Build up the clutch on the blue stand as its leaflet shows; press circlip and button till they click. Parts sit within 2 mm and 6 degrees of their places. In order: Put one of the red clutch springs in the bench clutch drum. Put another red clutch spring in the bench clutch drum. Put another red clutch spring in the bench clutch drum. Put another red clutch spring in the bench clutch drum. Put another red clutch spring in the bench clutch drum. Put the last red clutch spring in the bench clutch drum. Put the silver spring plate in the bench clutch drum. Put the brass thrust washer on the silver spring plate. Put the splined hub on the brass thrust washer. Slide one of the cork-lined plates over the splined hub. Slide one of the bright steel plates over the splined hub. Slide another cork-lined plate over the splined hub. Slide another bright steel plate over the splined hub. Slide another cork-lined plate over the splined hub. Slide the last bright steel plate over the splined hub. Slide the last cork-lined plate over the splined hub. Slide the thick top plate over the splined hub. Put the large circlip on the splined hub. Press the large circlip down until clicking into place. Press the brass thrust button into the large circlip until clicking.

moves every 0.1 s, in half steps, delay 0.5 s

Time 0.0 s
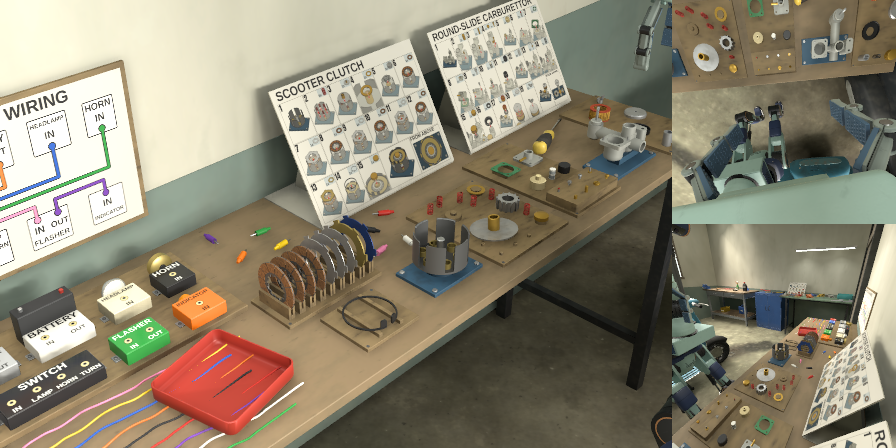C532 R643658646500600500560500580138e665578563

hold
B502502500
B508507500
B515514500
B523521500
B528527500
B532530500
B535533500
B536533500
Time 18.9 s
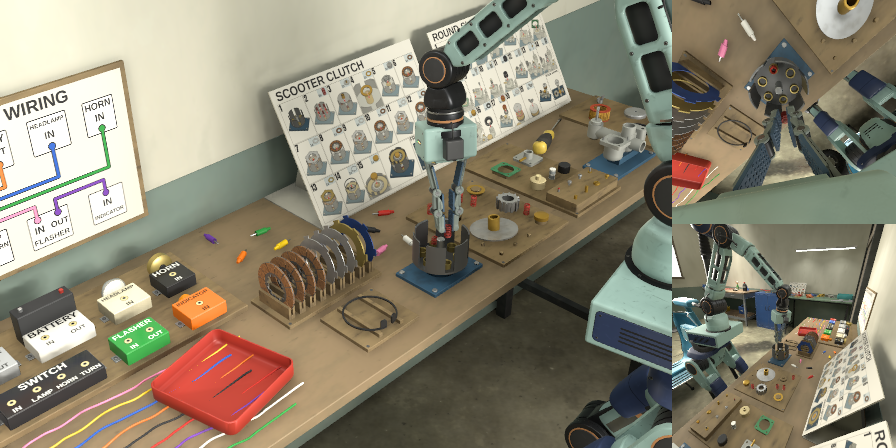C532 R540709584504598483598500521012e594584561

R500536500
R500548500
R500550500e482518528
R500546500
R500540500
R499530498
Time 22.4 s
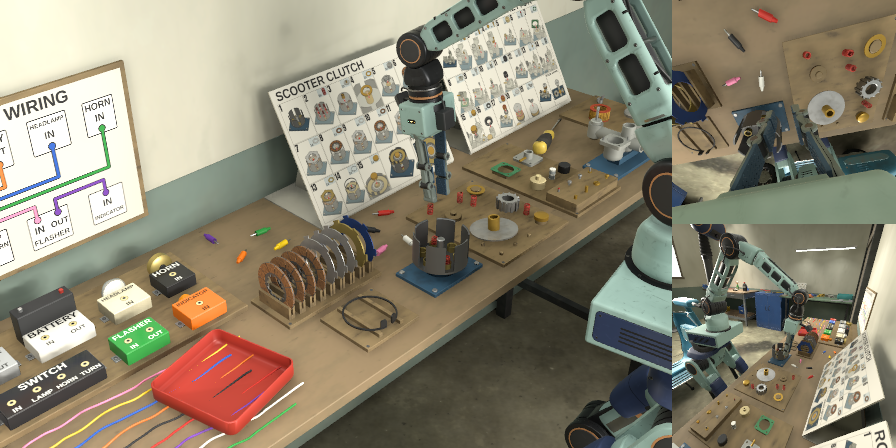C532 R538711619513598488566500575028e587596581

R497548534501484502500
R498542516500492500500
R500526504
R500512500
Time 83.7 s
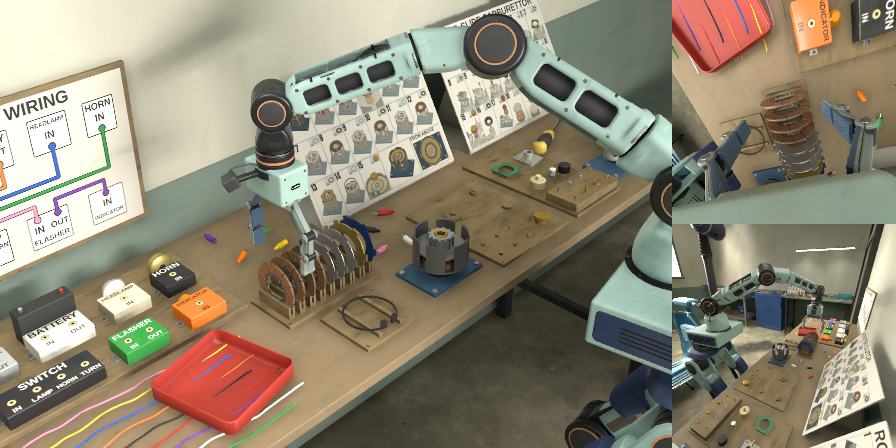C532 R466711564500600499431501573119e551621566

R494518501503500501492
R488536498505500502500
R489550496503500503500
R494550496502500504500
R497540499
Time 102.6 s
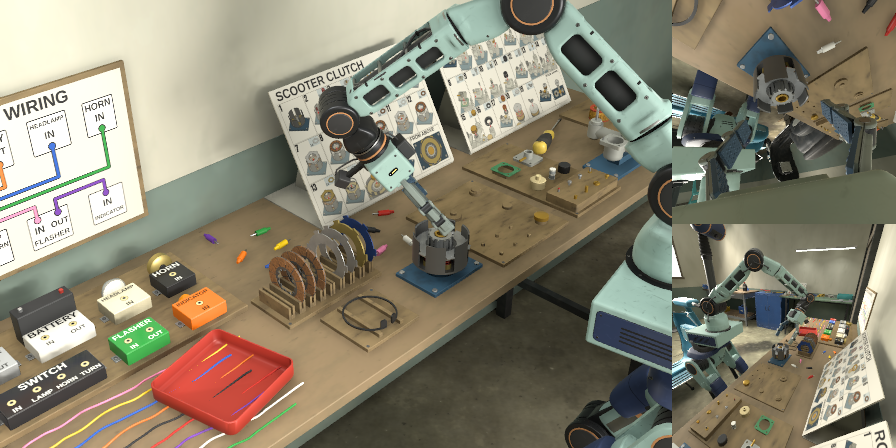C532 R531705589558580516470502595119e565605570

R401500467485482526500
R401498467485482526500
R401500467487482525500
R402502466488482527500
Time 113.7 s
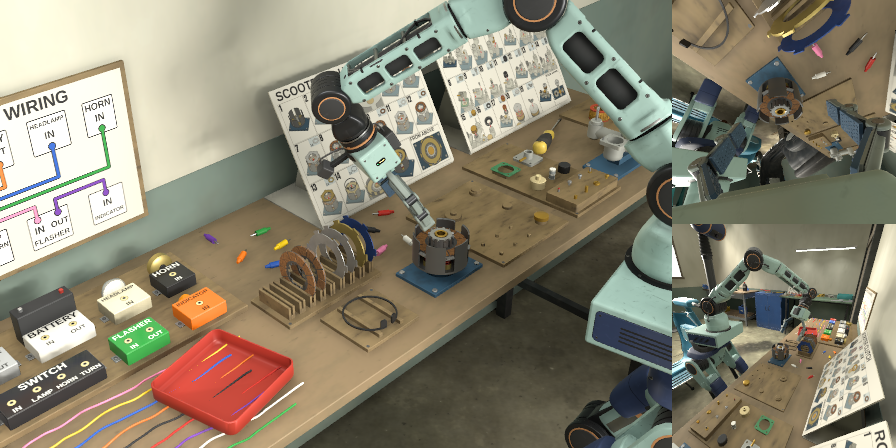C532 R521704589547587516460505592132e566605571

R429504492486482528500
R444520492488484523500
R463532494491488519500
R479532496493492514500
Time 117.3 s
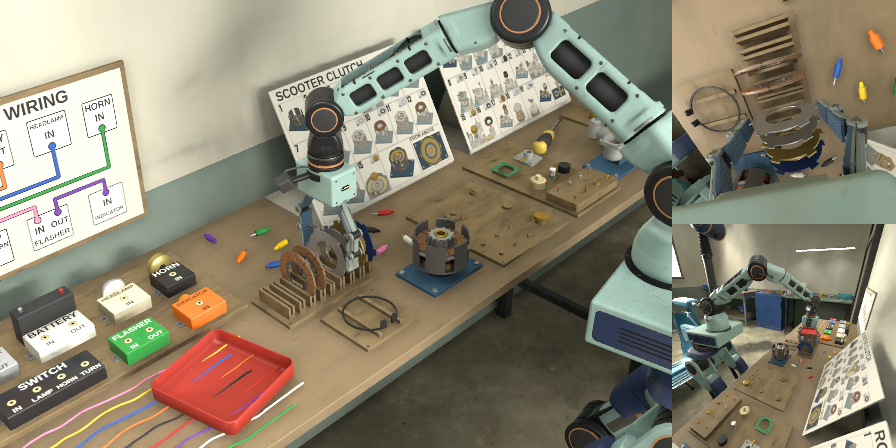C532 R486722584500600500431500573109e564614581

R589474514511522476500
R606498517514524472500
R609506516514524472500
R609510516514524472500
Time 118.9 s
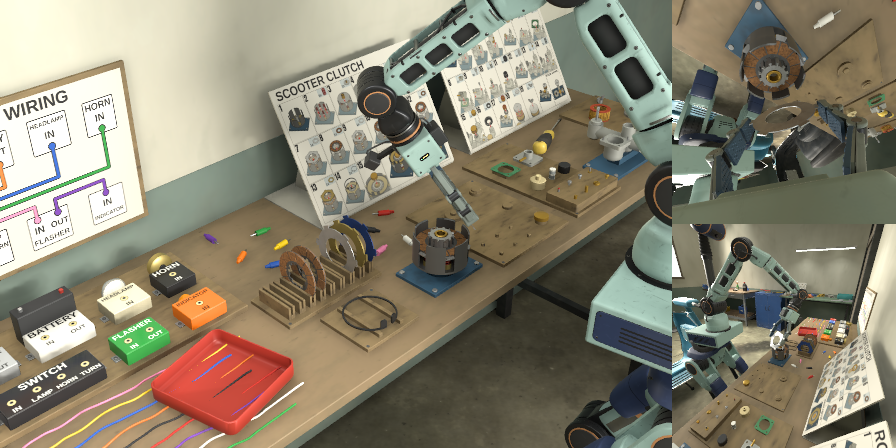C532 R545705593554583513477500597109e578596571

R485494496
R488490497
R491492500
R496496500
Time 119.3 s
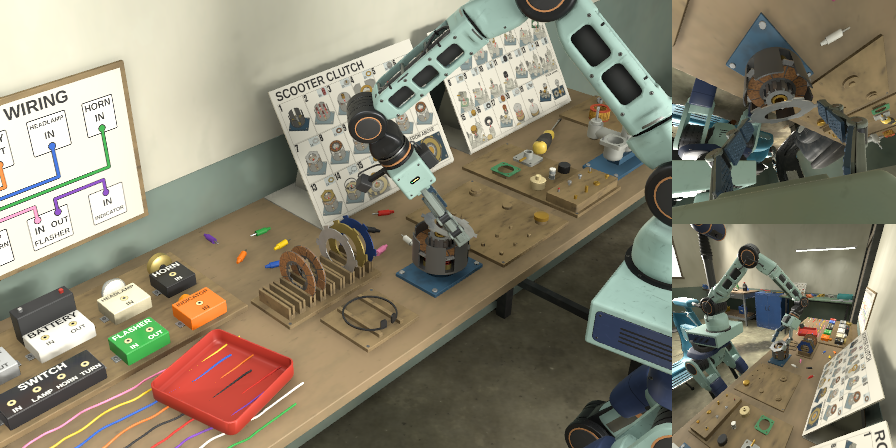C532 R542714592555582514477500597109e571602574

hold
hold
hold
hold
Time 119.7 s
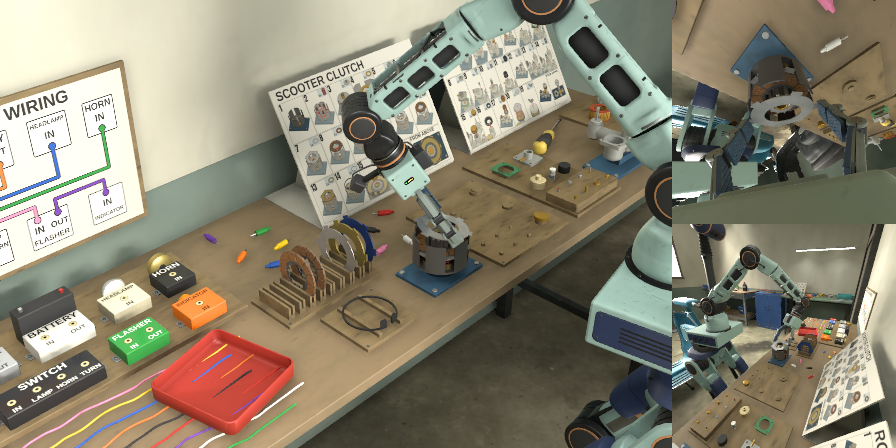C532 R539714591554583513477500597109e570603574

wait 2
R500500500500500496500
R499502498502500490500
R497504499503500488500
R498504501503500488500
R498504501503500488500
R497506499504500489500
R497512499503500492500
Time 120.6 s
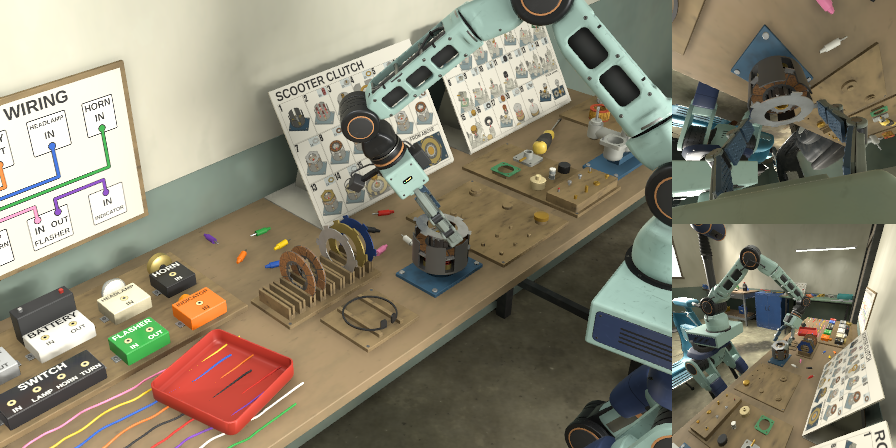C532 R539713591555582513477500597109e569604574

R500518500501500493500
R500524500
R500526500
R500522500
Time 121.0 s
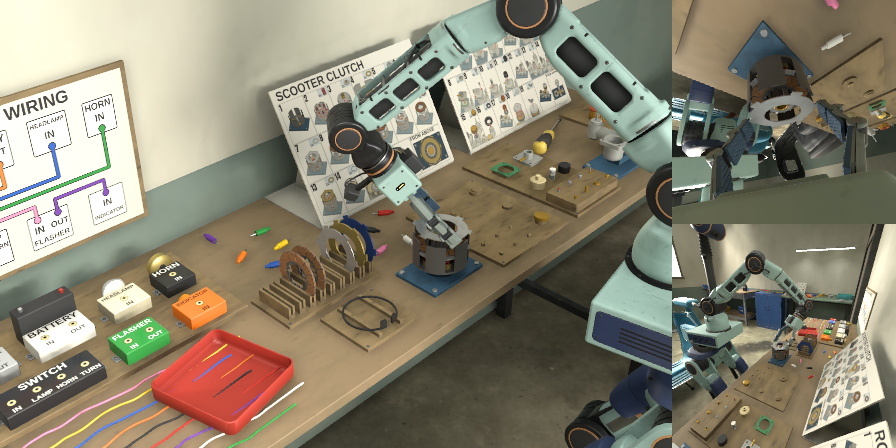C532 R538714591563576515477500597109e564609574

R500518500
hold
hold
R500504500
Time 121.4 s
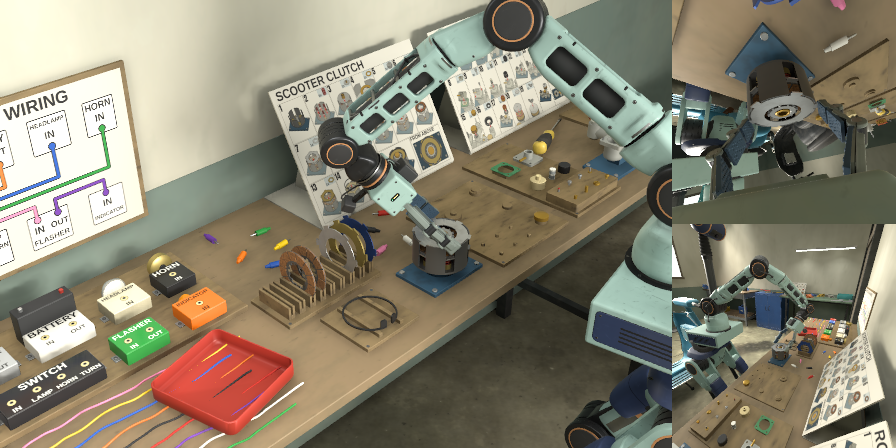C532 R538718591567573516477500597109e560614574

hold
hold
R500500500500500500510
R500498500
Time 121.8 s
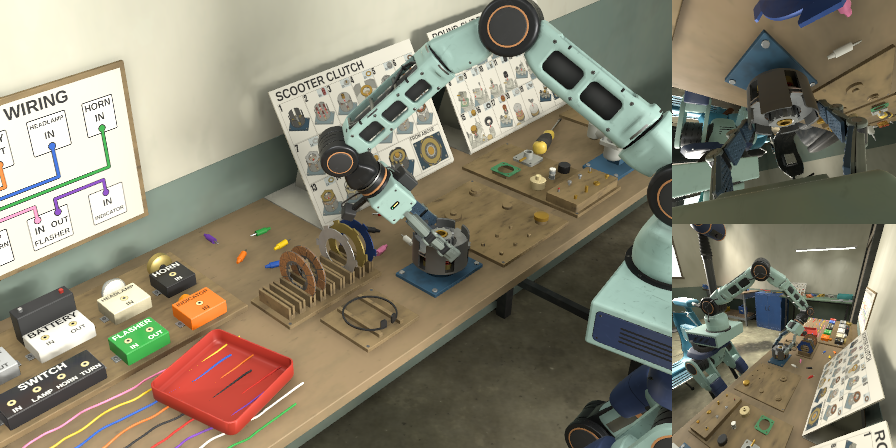C532 R538721591567573516477500597109e559615574

hold
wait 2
R500480500501498502500
R497456499500496504500
R488432497495494509500
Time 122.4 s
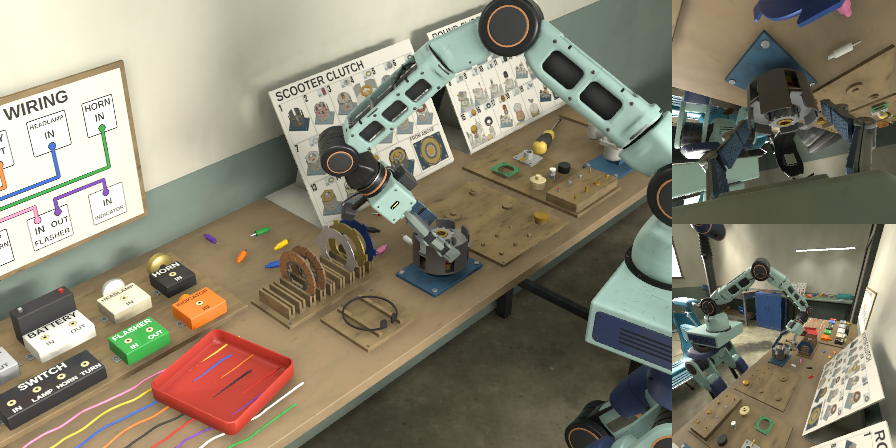C532 R538721591567573516477500597119e559615574

R471422493492492512500
R440444482489486520500
R412474473486482523500
R398494470485480526500
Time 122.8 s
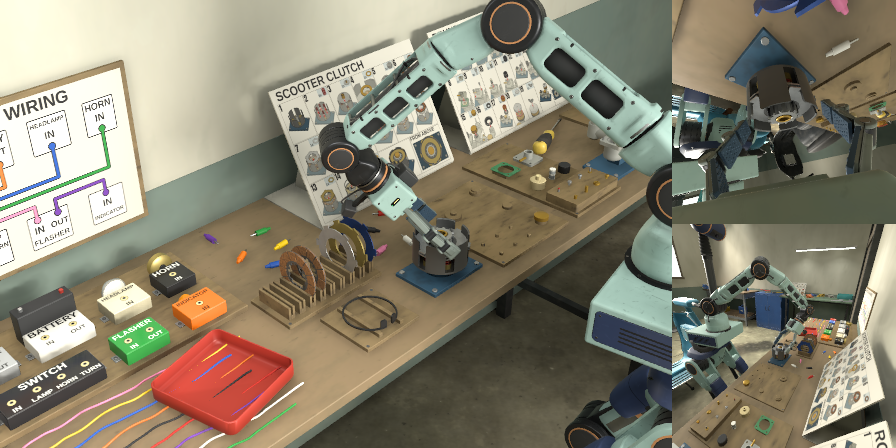C532 R538718591566573517476500597119e560614574

R395498469486480528500e488512503
R397498469486480528500
R398500470484480529500
R395500469484480529500
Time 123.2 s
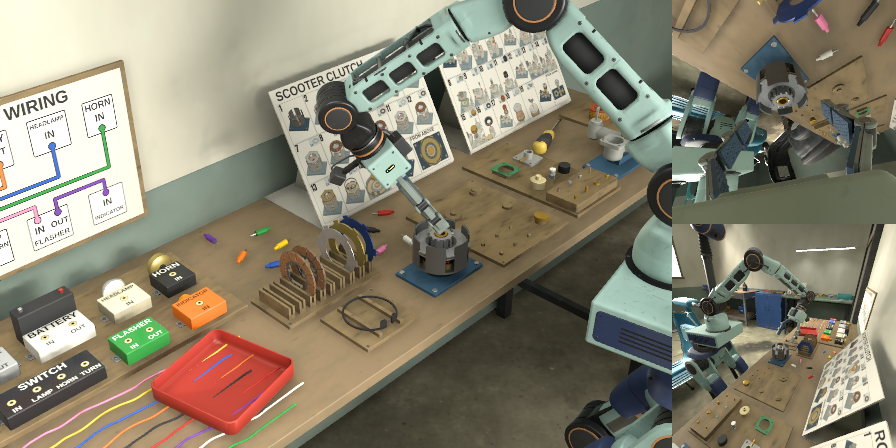C532 R528705588554582517467503595119e566605571

R395498469484480529500
R397500469484478529500
R402504471487480530500
R422518477489484524500
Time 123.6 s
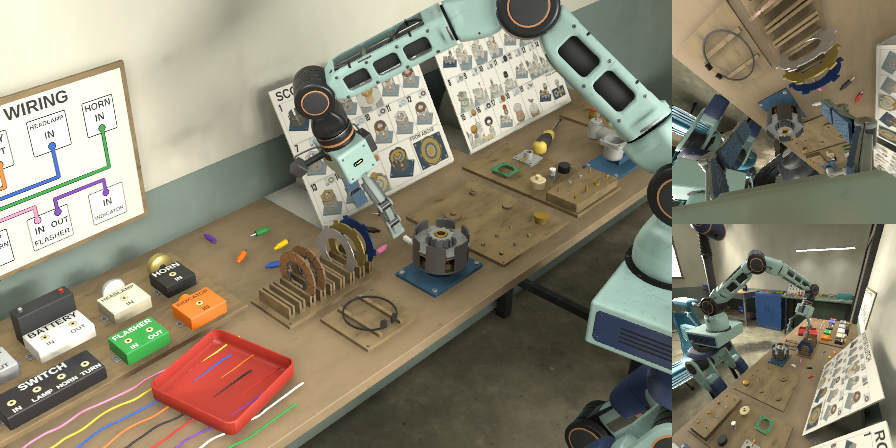C532 R505704581535593514453505588119e563607571

R445532485489486520500
R471536493493492514500
R493528499497496508500
R499514498
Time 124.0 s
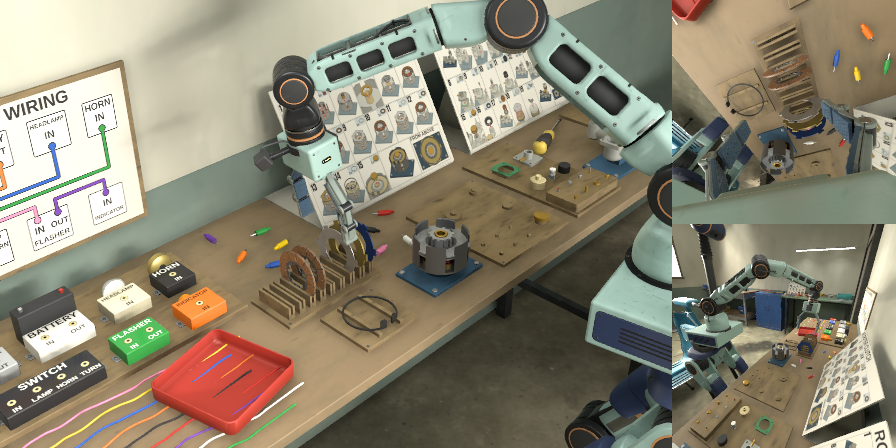C532 R483703574514599506438504579119e559612571

R500506500499500503500
R500502500
hold
hold
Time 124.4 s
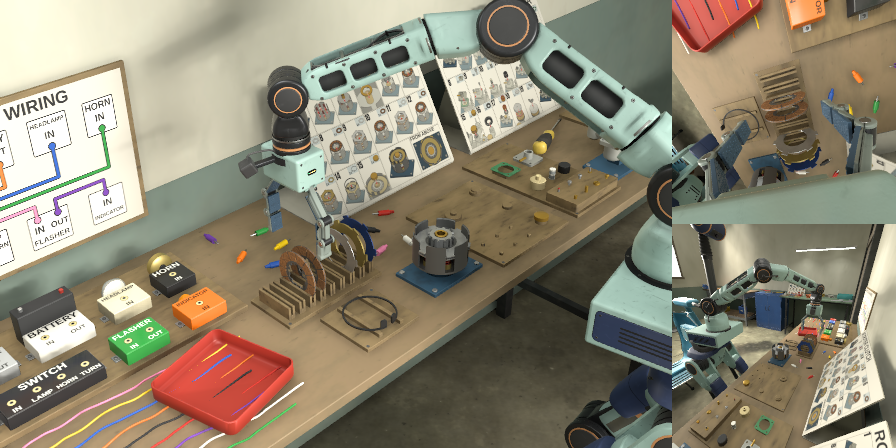C532 R473709571502600500432501573119e556617573

hold
hold
R500520500503500501492
R500540500503500503500
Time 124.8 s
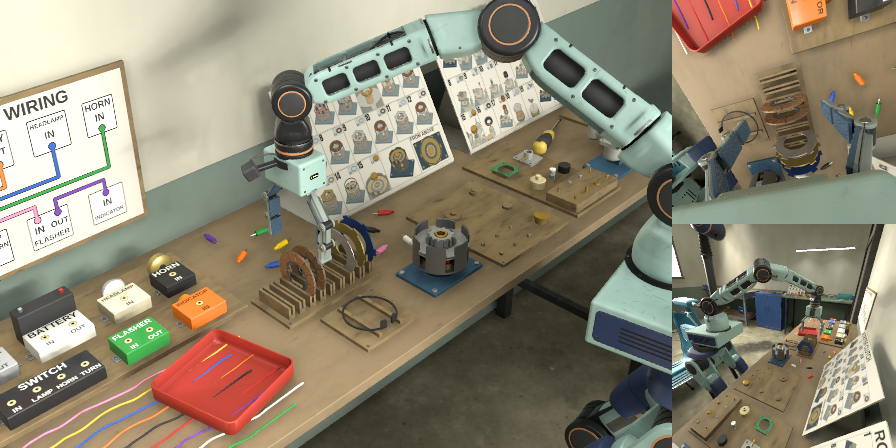C532 R473711571500600500431500573119e557617573

R501552497503500503500
R500552500503500503500
R500542500
R500528500
R502512499
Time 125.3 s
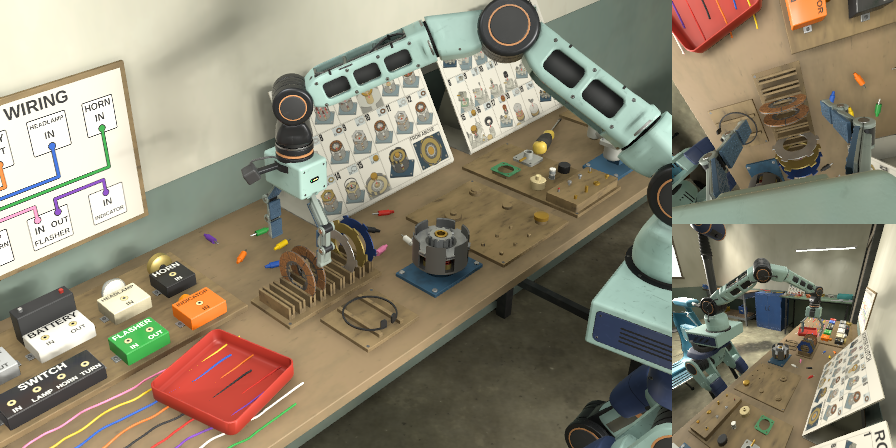C532 R473713571499600501431499573113e557617573

Re503502507
hold
R498500501500500500481
hold
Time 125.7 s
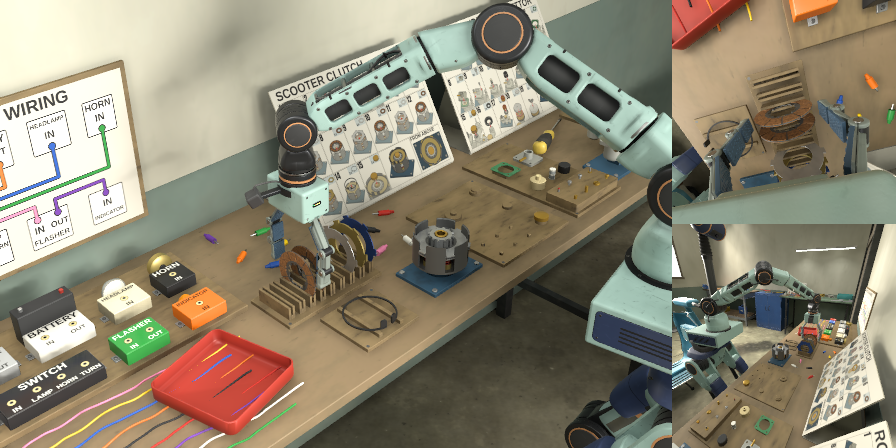C532 R473723571498600502431497573111e555620574

R500500500
hold
hold
hold
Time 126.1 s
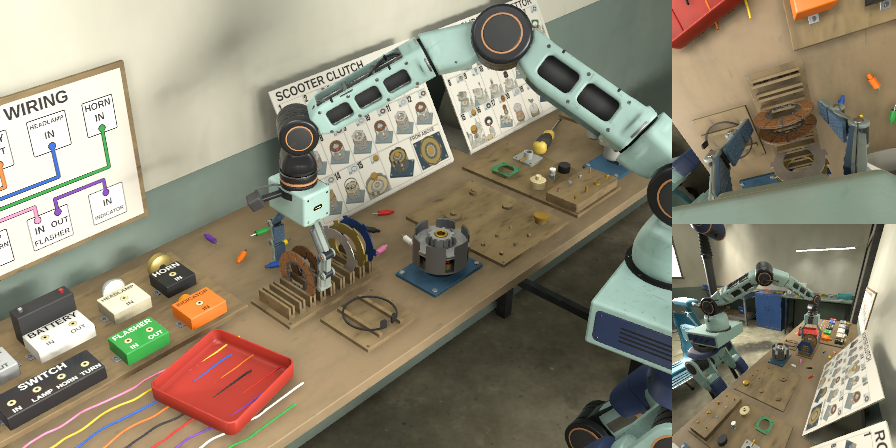C532 R473724571498600503432497573111e555620575

hold
hold
R500482500
R500460500
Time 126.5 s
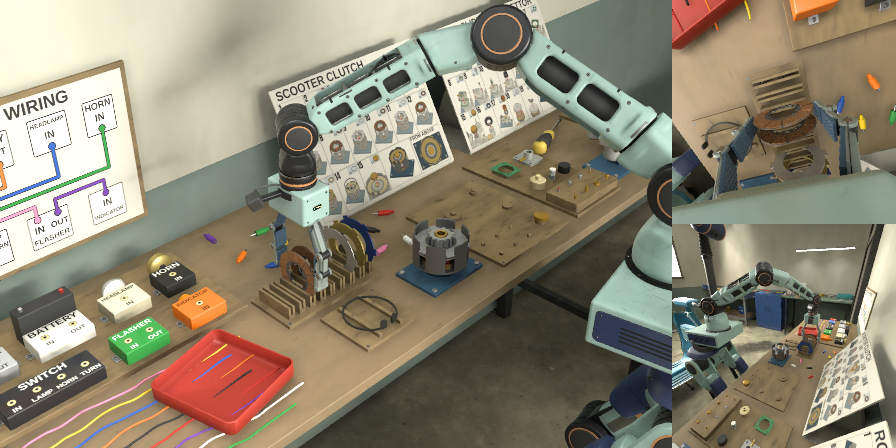C532 R473724571498600502432497573096e555621575

R500432500502502499500
R501412502503504497500
R503400503502504495500
R514404503501504493500
R544428511505510487500
R575458522508516483500
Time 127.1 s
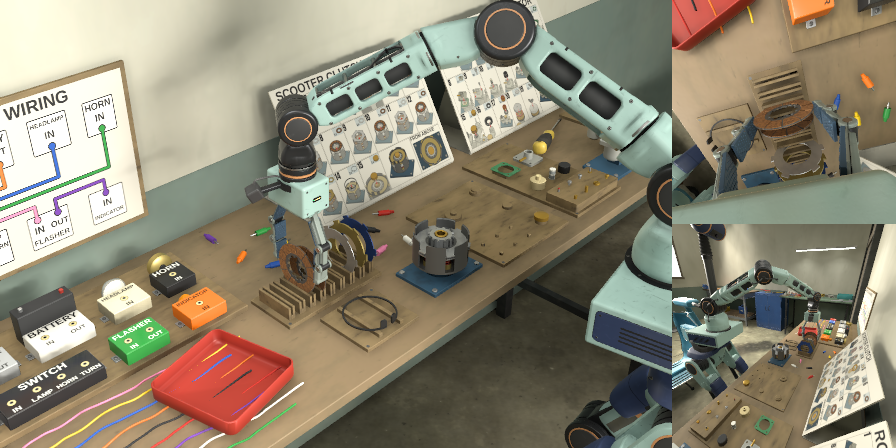C532 R473719571498600503432496573096e556619574

R592486530509518481500
R599498531508520479500
R601506530509520476500e531476506
R602506530509520476500
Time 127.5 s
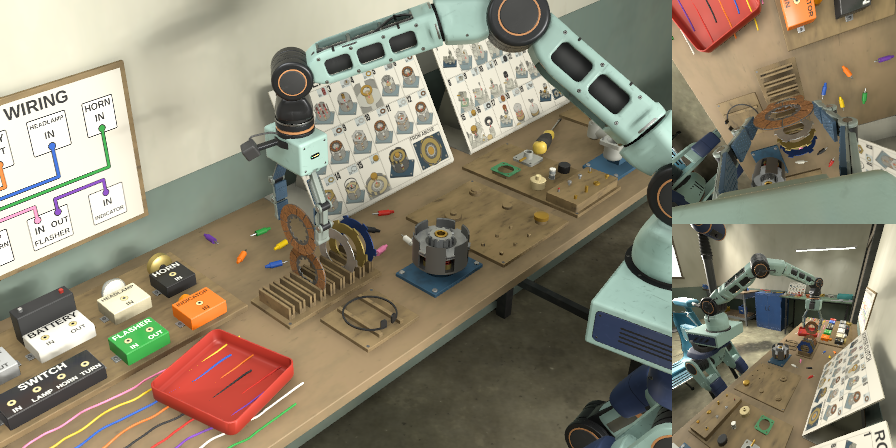C532 R476698572502600505434498575096e559612571

R601506530507520477500
R601508530508520479500
R601508530510518478500
R601506530510518478500
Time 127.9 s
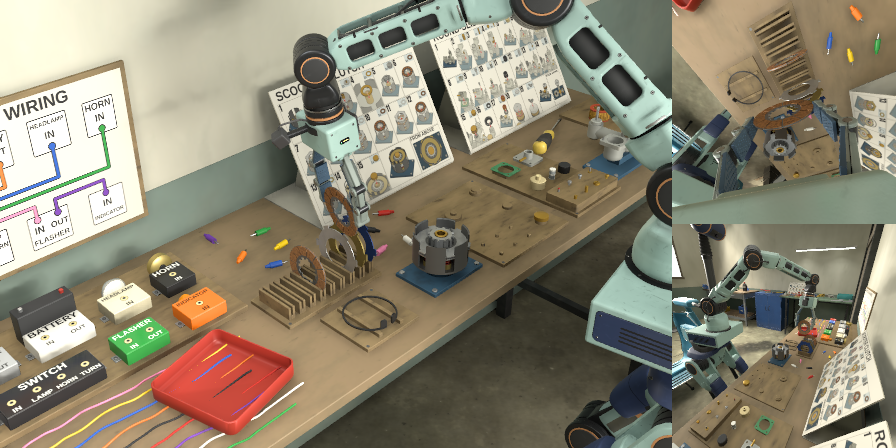C532 R496695578517598510446501584096e567603570

R602506530510520478500
R598508529508520479500
R583520525507516482500
R564534518506512484500
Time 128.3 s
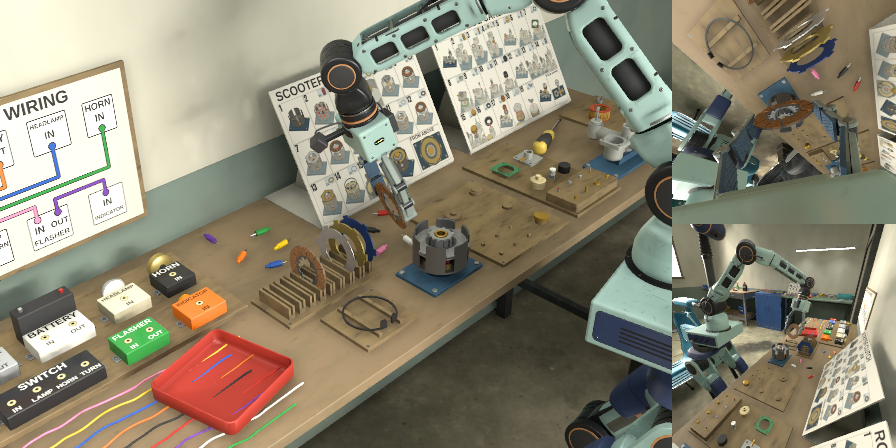C532 R518696585533593513459502591096e574598570

R532546508504506489500
R500552500
R481548497
R478538494e476528515
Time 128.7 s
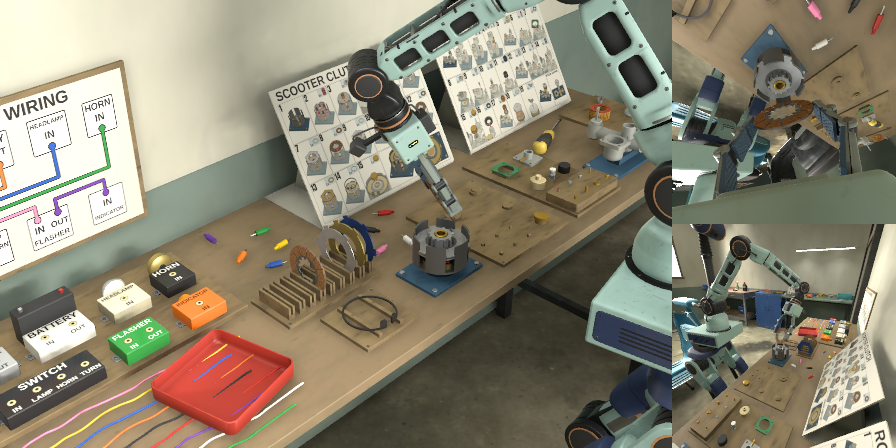C532 R539698591549586513473501596096e579594570

R482528495
R488518497
R488506498
R486496497
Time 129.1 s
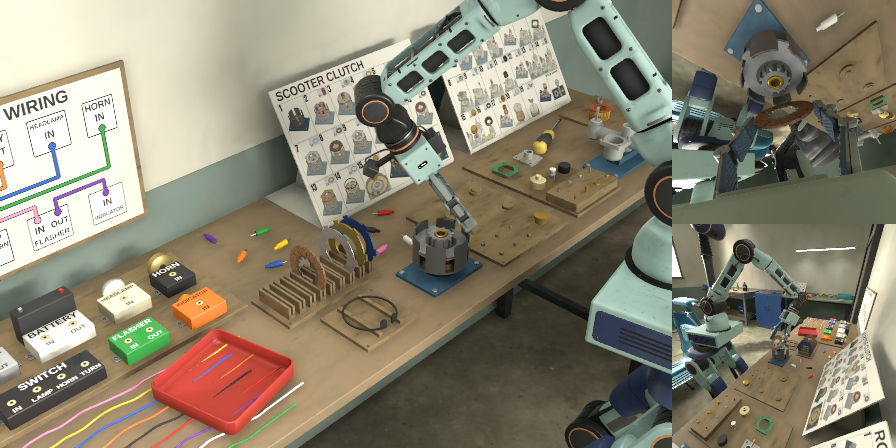C532 R544708592555582513476500597097e576597573

R488490497
R492492497
R496496500
hold
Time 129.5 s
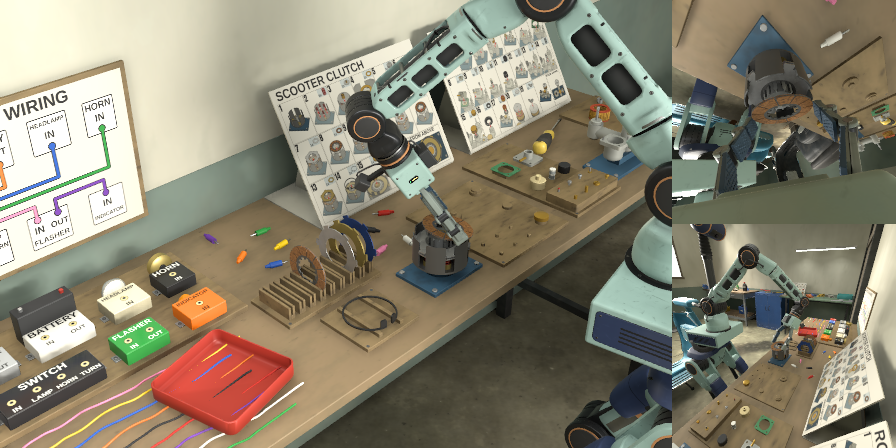C532 R541714592555583513476500597097e572602575

R500500500
hold
hold
hold
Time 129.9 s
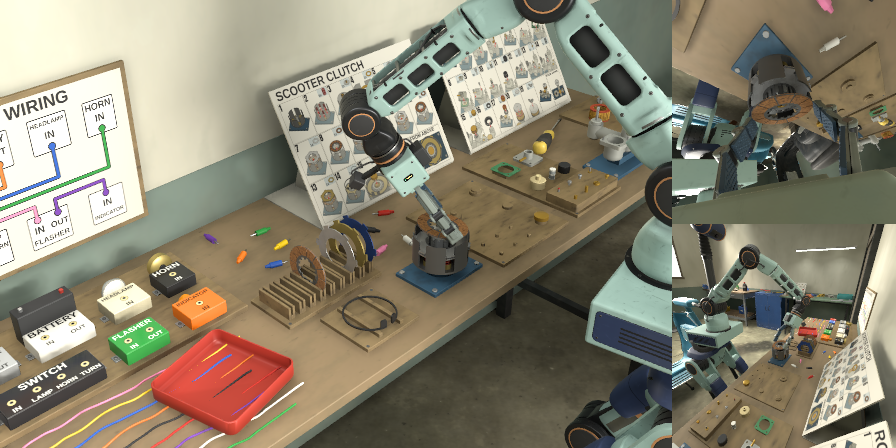C532 R539712591554583513476500597096e571603574

hold
R500510500501502502500
R500518500
R500518500
R499514498499500503500
R497508499
R496502500502500499500
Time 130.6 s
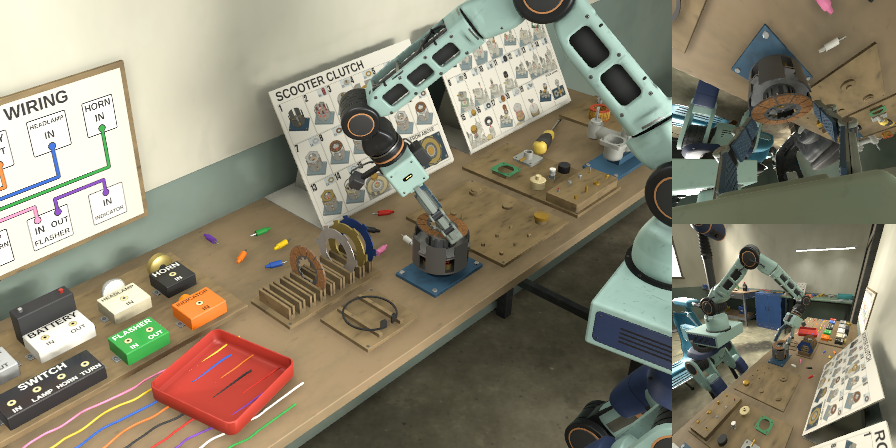C532 R538712591554583513476500597096e571603574

R495502498504500489500
R497502499505500481500
R497504499506500478500
R500504500505500481500
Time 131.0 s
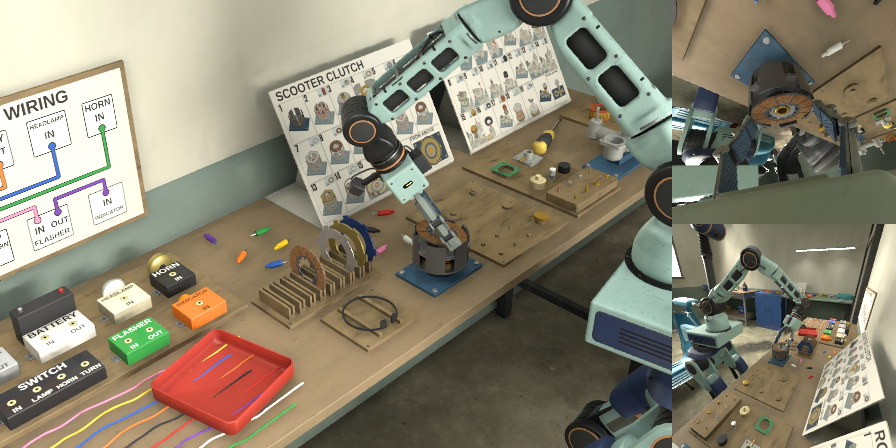C532 R538716591553584513477500597096e570604575

R500504500503500488500
R500502500501500493500
R500502500501500497500
hold
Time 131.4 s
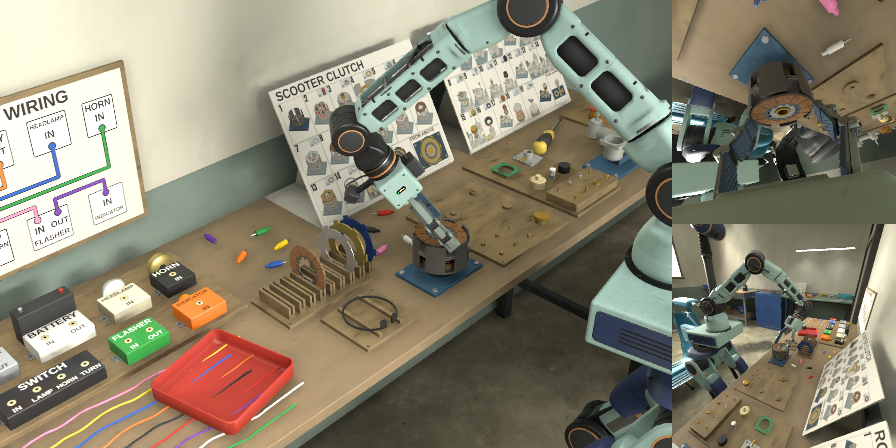C532 R537716591561578515477499597096e565608575

hold
R500500500500500500511
R500498500
hold
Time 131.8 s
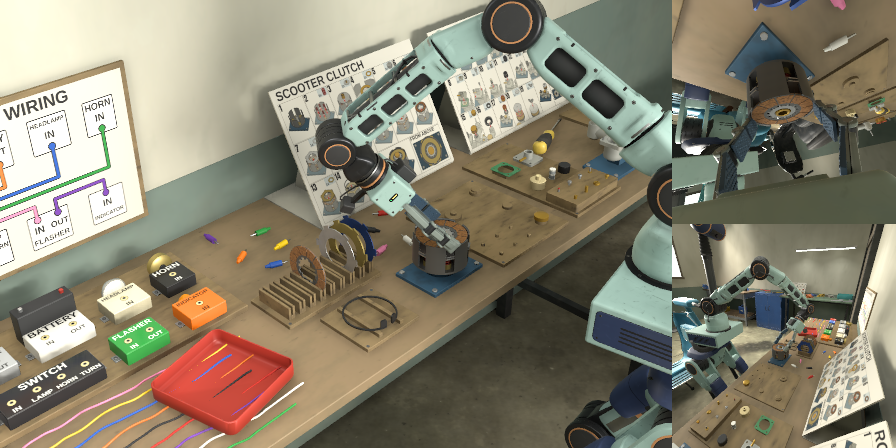C532 R537717591568572516477500597096e560614574

R500498500
hold
hold
hold
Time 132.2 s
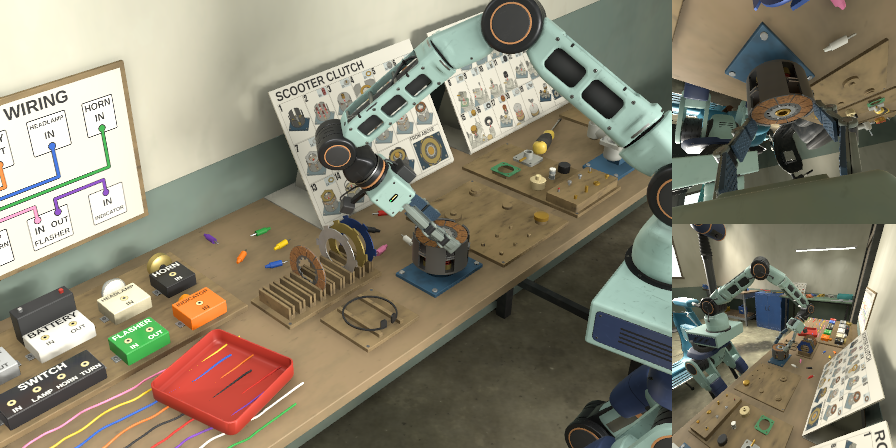C532 R537717591568572516477500597100e559614574

R500480500501498502500
R496460500498496505524
R480448498492492512500
R462446499489486520500
R445464498486484523500
R435484496487482525500
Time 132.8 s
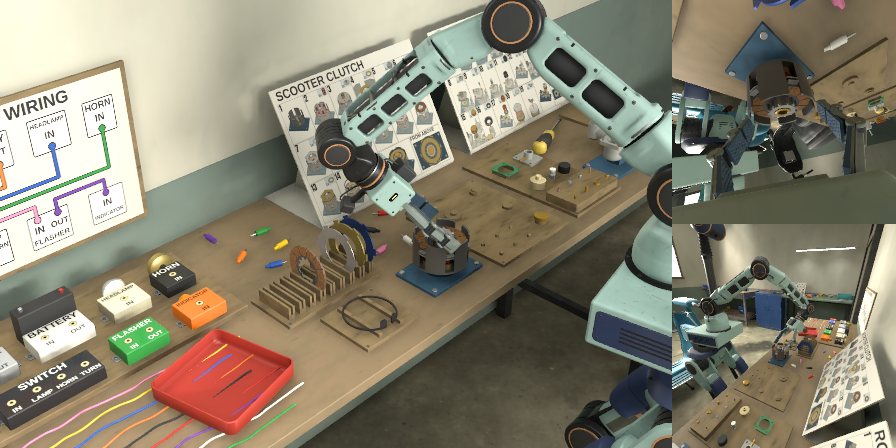C532 R537716591568572516477500597108e560614574

R429498498487480525500
R429498496486480528500
R431498497484482529500
R431498497486482528500
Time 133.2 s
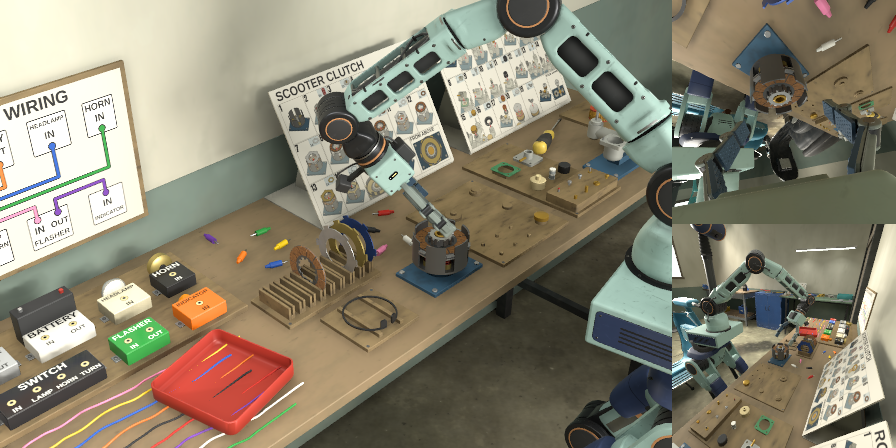C532 R533706591560578517470502596129e566606572

R429498496486480528500e511504521
R428500494485480526500
R431502497485482526500
R435506496486482528500
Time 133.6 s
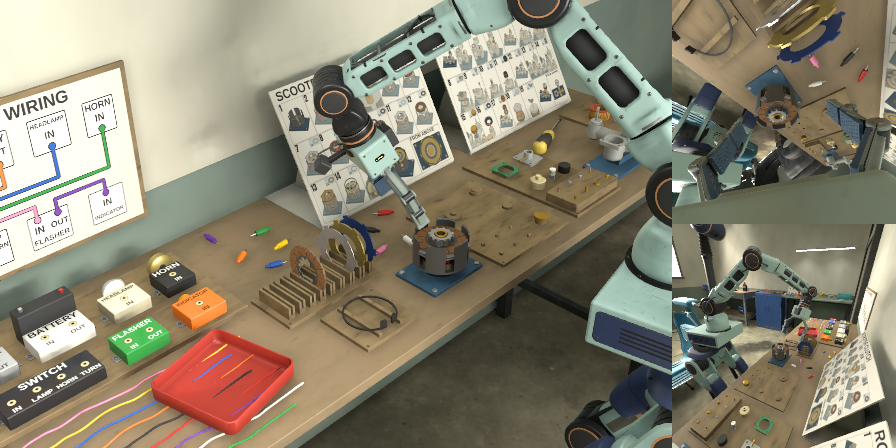C532 R518704590541590515456505590132e568604573

R448518496487484525500
R467530499491488519500
R482532499494492511500
R495524498496496506500
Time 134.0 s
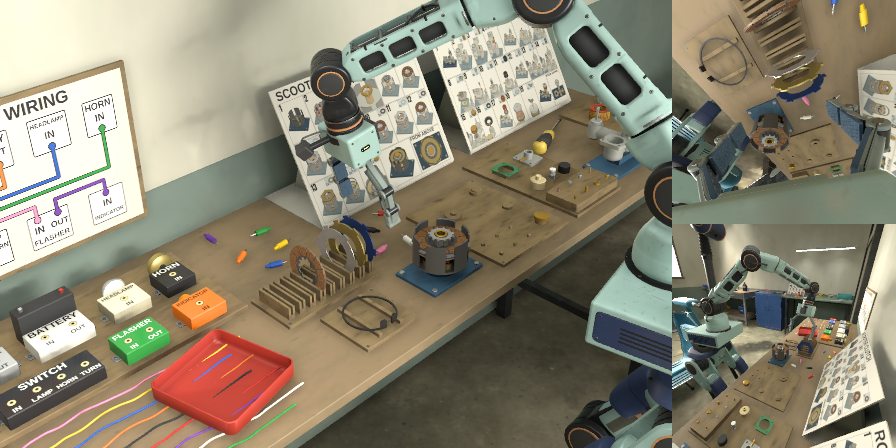C532 R503704589521597509443504582132e570605577

R499514498
hold
hold
hold
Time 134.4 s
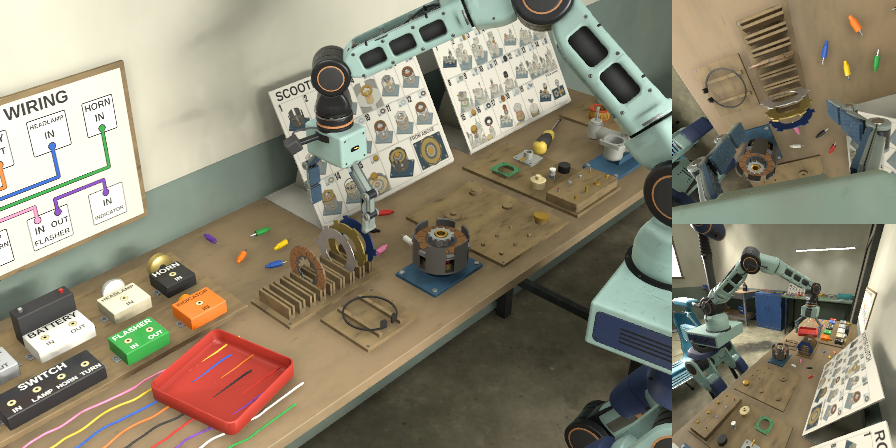C532 R491708588503600502433501574132e571607581

hold
hold
hold
R501518502500500500492
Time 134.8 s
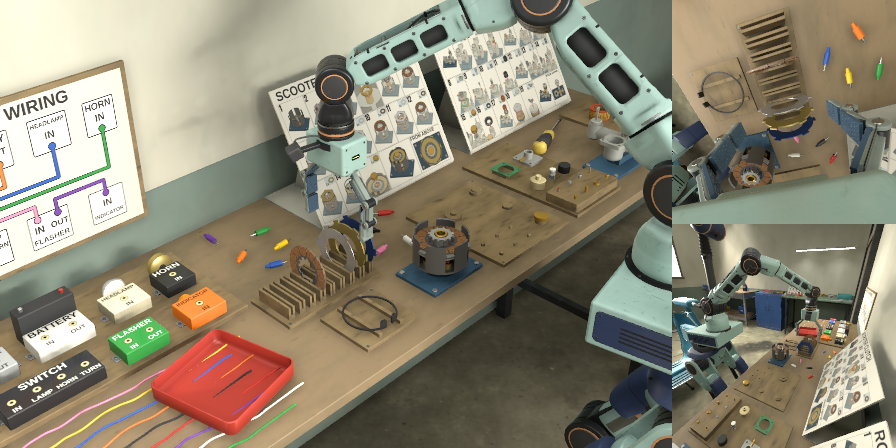C532 R490711588500600500431500573132e571609583

R501540502
R498552501
R498554501
R500542500
R502528499
R500512500
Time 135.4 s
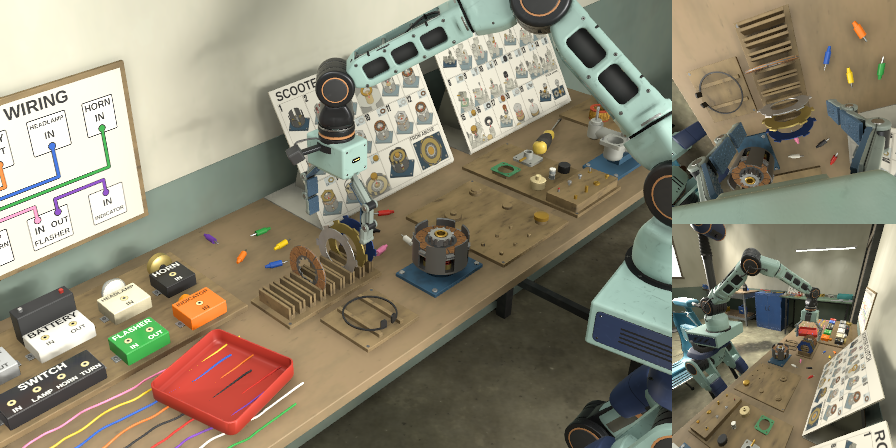C532 R491714588500600500432500573129e571609583

hold
R500500500
R500500500500500500481
hold
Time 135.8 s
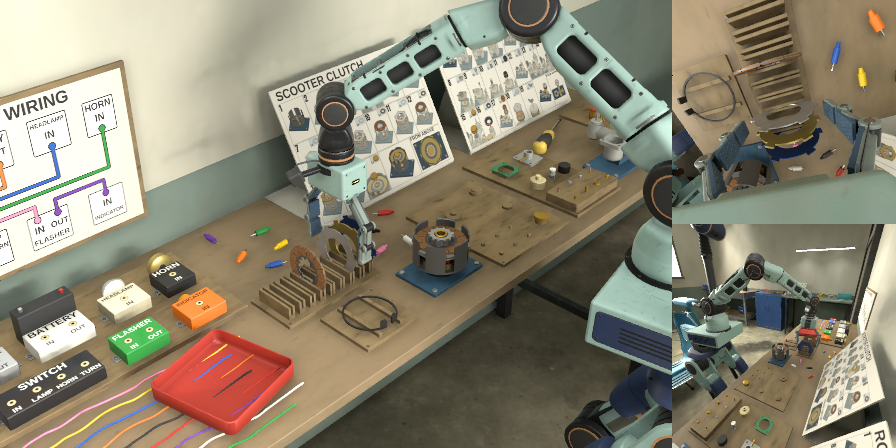C532 R490724588500600500432500573124e568613584

hold
hold
hold
hold
R502500499500500500495
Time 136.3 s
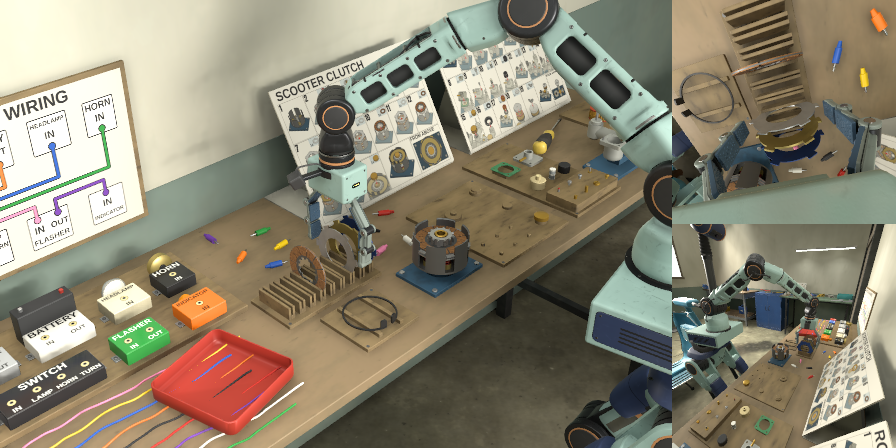C532 R490725588500600500432500573122e567614585

hold
hold
hold
hold
hold
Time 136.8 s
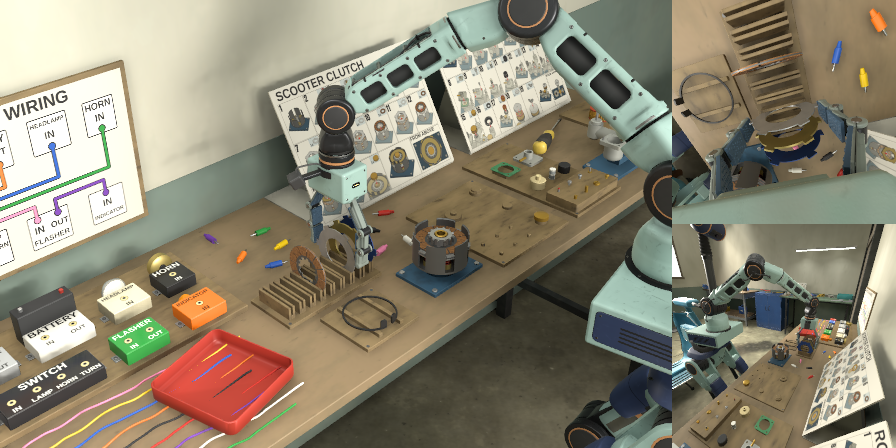C532 R490725588500600500432500573109e567614585

R498480501
R498456501
R501426502501502497500
R503404501503504497500
R508394499504506494500
R522402501504508489500
R553434505508514483500e521470482
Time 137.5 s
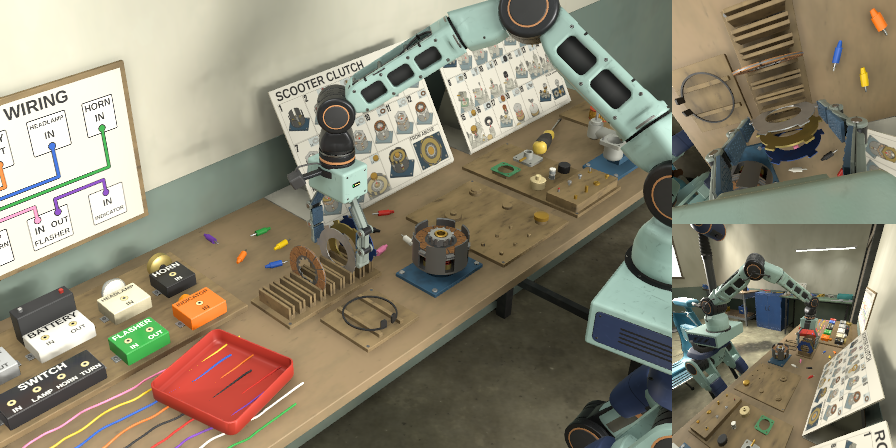C532 R490723588500600500432500573108e568613584

R582472508512520477500
R597496508513524475500
R602506508514526472500
R602510508513524470500
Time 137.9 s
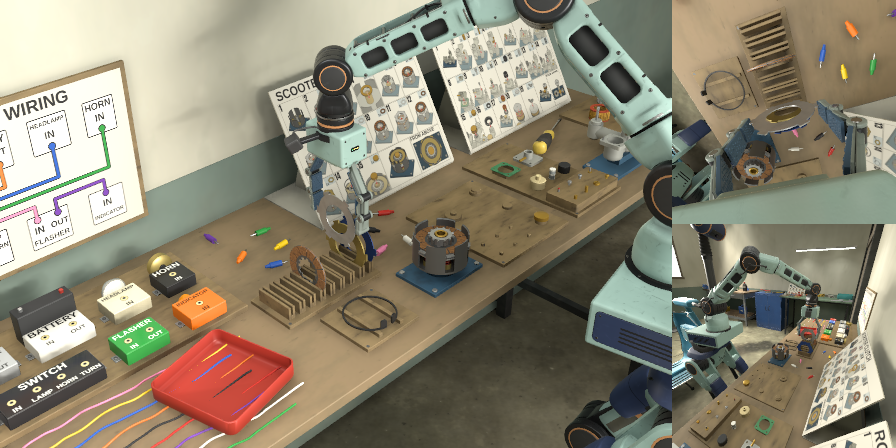C532 R491704588502600502434500575108e572605580

R602512508513524470500
R600512509514524472500
R599512507513524475500
R595520507513524475500
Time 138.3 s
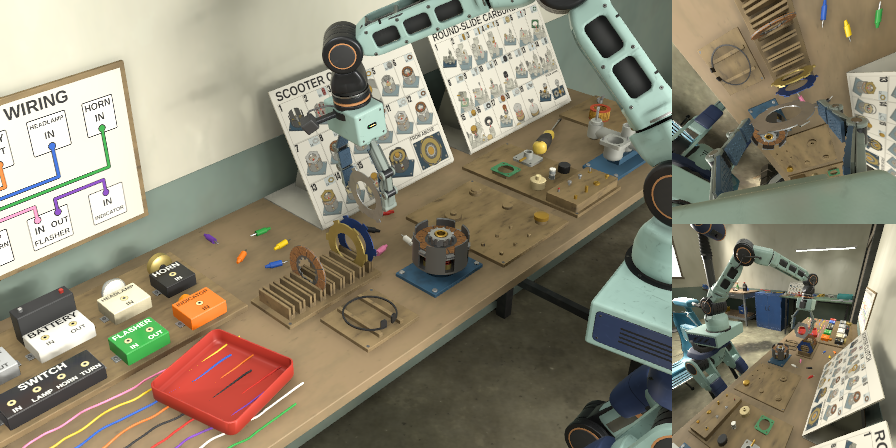C532 R507695590517598508445503583108e577598575

R581530506512522477500
R545546502506512484500
R508558499501504493500
R485554496
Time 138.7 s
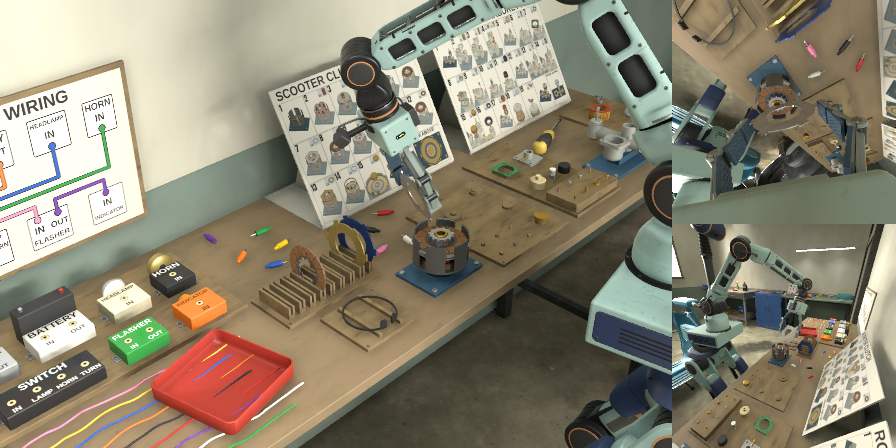C532 R529697591538591513462503592108e580595572

R478542494
R482532495
R488524497e488516512
R488508497
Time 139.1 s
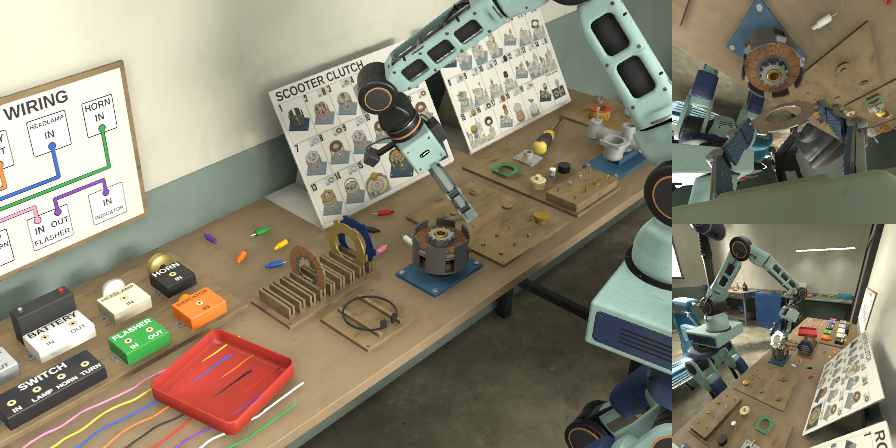C532 R545704593554583513476500597108e579596572

R486494497
R488490497
R492492497
R496496500
